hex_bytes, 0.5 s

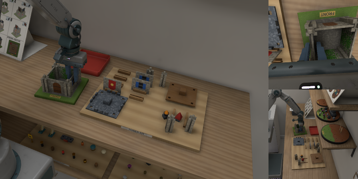R -195 616 810, 0 100 0, -98 0 21, 18. Camera 685, 6 63 78, 100 -9 0

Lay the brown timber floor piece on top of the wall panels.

7B86D155D8077C77FE9DF
